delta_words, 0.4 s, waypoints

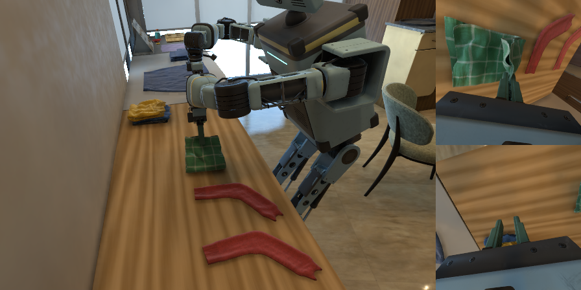R -115 463 1239, 0 100 0, 22 0 -98, 24. L -81 548 867, 7 85 -52, 12 -52 -84, 2. Base. Camera 1445, -2 55 84, 100 4 0

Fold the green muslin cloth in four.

R right 0 L left 3 down 10 away 16 tipnear 2 tipright 1 open 1 B500500500
